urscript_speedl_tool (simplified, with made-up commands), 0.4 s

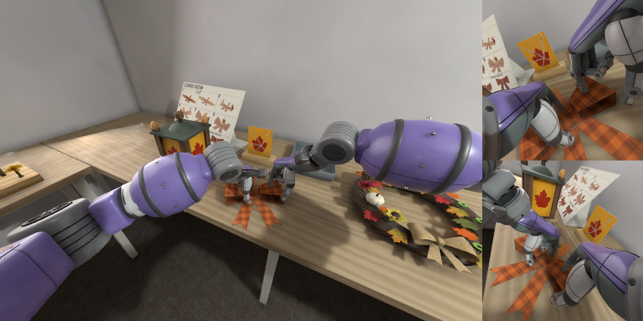R 110 349 354, -17 97 -15, -38 8 92, 33, tips 15 14 125, 15 80 125, 6 44 74, -10 40 66. L 29 387 380, 17 98 -4, -20 0 -98, 32, tips 15 -14 124, 15 -79 125, 6 -44 74, -10 -40 66. Base. Camera 404, 0 56 83, 100 0 0

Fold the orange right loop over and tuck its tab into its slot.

right: speedl(in_tool([-0.005, -0.001, 0.001, 0.00, 0.00, 0.00]), a=5)
right: rq_move(168)
right: set_thumb([0.000, 0.000, 0.000])
right: set_index([0.000, 0.000, 0.000])
right: set_middle([0.000, 0.000, 0.000])
right: set_ring([0.000, 0.000, 0.000])
left: speedl(in_tool([0.000, 0.000, 0.000, 0.00, 0.00, 0.00]), a=5)
left: rq_move(176)
left: set_thumb([-0.002, 0.000, 0.000])
left: set_index([0.000, 0.000, 0.000])
left: set_middle([0.000, 0.000, 0.000])
left: set_ring([0.000, 0.000, 0.000])
set_base([0.000, 0.000, 0.000])
